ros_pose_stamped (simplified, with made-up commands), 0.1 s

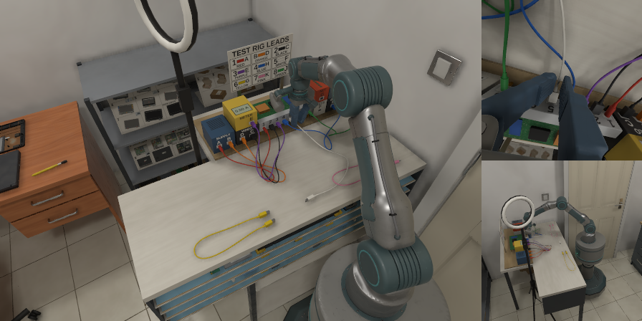R 665 -156 70, 3 0 -100, 1 100 0, 11. Base. Camera -101 427 873, 63 -27 -73, -45 -89 -6
pose: {position: {x: 0.6652, y: -0.1558, z: 0.0703}, orientation: {x: 0.004, y: 1.000, z: -0.002, w: 0.015}}
gripper: {position: 0.0114}
base: {forward: 0.0000, left: 0.0000, turn_left: 0.000}

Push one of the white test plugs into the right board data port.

pose: {position: {x: 0.6666, y: -0.1576, z: 0.0569}, orientation: {x: 0.004, y: 1.000, z: -0.003, w: 0.017}}
